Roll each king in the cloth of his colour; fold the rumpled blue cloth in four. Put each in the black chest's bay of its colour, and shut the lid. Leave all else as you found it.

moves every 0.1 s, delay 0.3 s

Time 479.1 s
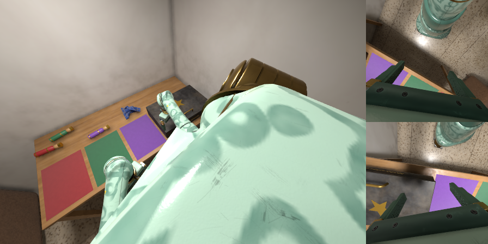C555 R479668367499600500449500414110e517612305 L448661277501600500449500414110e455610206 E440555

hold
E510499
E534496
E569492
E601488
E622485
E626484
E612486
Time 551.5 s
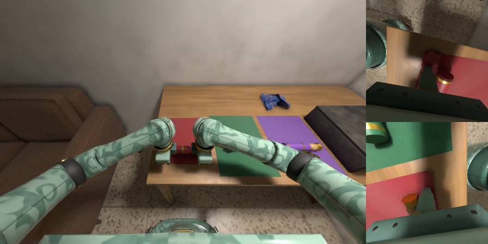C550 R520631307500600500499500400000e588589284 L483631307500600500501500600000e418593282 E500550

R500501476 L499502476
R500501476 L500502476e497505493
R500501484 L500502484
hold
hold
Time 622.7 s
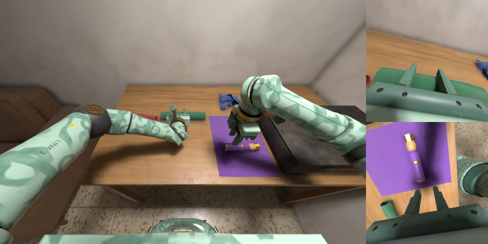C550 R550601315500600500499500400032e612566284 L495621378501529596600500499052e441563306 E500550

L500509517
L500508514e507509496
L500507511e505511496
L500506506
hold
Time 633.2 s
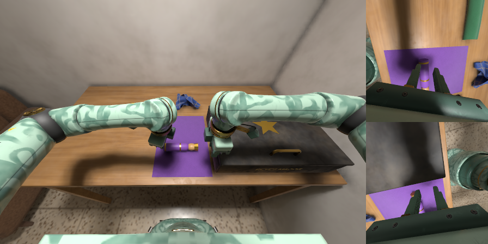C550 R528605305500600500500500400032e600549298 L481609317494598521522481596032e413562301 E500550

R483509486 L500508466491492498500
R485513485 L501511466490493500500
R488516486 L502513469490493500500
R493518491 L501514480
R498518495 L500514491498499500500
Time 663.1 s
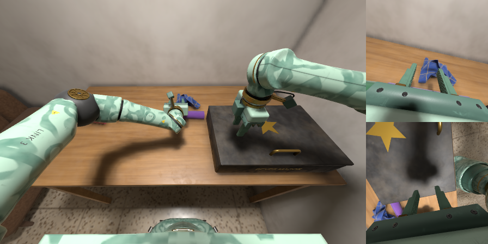C550 R550588318501600501500501400040e615539287 L493609382501531595600500499052e436552308 E500550

B512500500
B516500500
B519500500
B520500501
B521500501
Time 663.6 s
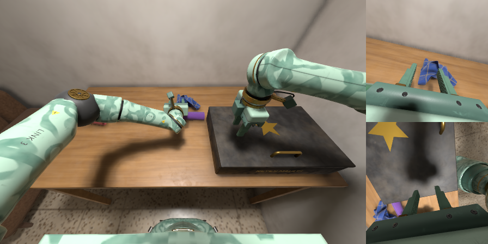C550 R550588318501600501500501400040e615539287 L493609382500531595600500500052e436553309 E500550

B519500501
B516500500
B513500500
B508500500
hold
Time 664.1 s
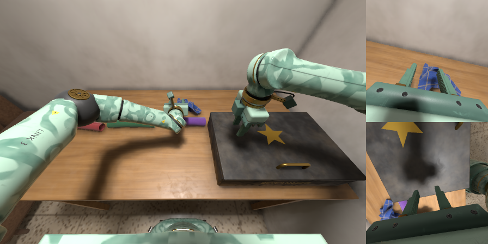C550 R550588317501600500500500400040e615539287 L493609381500531595600500499052e436552308 E500550

hold
L501499498500501500500
L504501500496504501500
L507503501492507501500
L509504500490508501500
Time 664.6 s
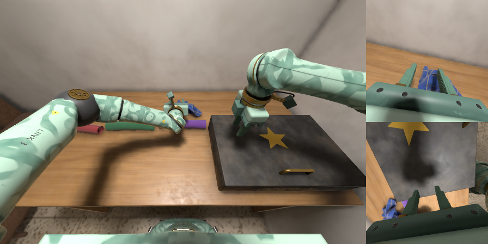C550 R550588318501600501500501400040e615539287 L493609382501531595600500499052e436553309 E500550

L510504499490508501500
L510504499490509502500
L510503499490509502500
L509504499490509502500
L509504499490508501500
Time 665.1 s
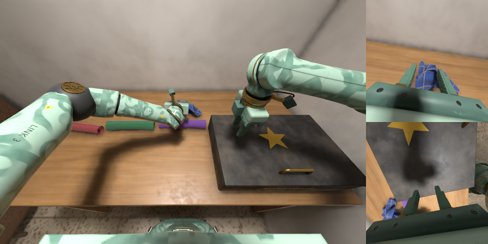C550 R550588318501600501500501400040e615539287 L497610382511543590599501488052e436548309 E500550

L506501500493505501500
hold
hold
hold
hold
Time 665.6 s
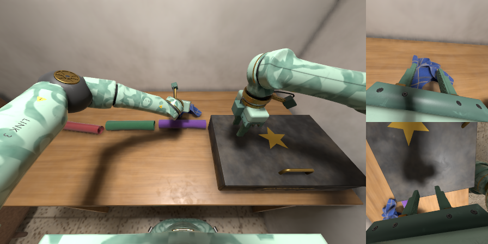C550 R550588317501600500500500400040e615539287 L502612381521557579596500474052e437541310 E500550

L502503504
L504506508
L505508510
L504507509
L505508509
L504507509
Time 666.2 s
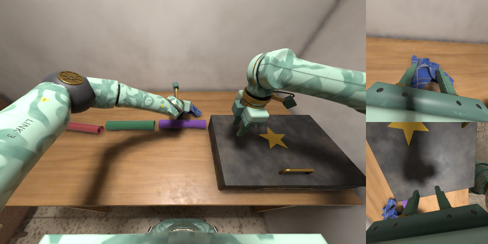C550 R550588318501600501500501400040e615539287 L503614383521558579596500474052e439542310 E500550

L503505505
L500501502500500500497
L500499500500500499508
hold
hold
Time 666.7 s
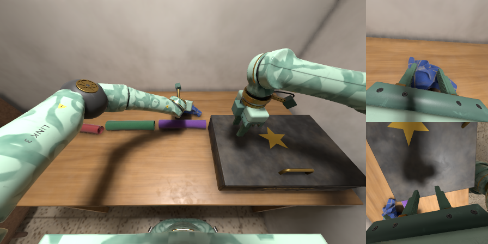C550 R550588317501600500500500400040e615539287 L505618388521558579596500474051e444547309 E500550

hold
hold
L500499499501500500492
hold
L500500499500500500492
hold
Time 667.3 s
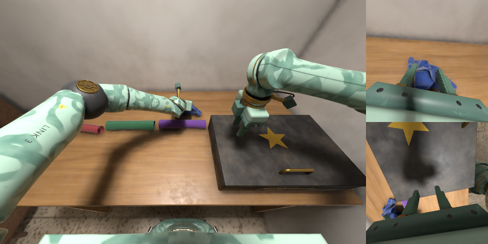C550 R550588318501600500500500400040e615539287 L505618388522557579596500474049e444547309 E500550

L500499500500500500492
hold
L500499499500500500492
hold
L499499499500500500492
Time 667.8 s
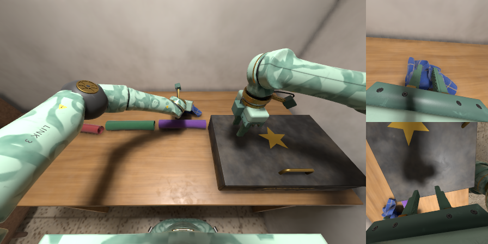C550 R550588317501600500500500400040e615539287 L505618388522557579596500474025e444547309 E500550

hold
L500499500500500500496
hold
L500500500500500500497
hold
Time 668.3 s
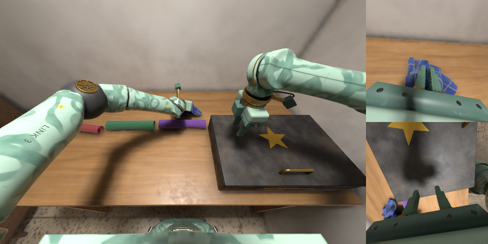C550 R550588318501600500500500400040e615539287 L505617388522557579596500474002e443547309 E500550

hold
L500499499
hold
hold
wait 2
L500488499
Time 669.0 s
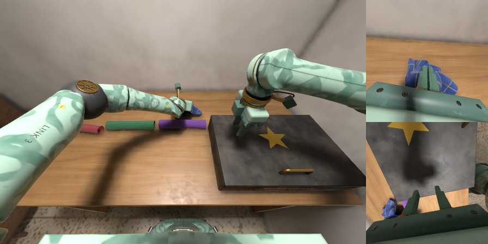C550 R550588318501600500500500400040e615539287 L505618388522557579596500474002e443547309 E500550

L500476498
L499470498
L499471497
L499470496
L498469496
L498469495
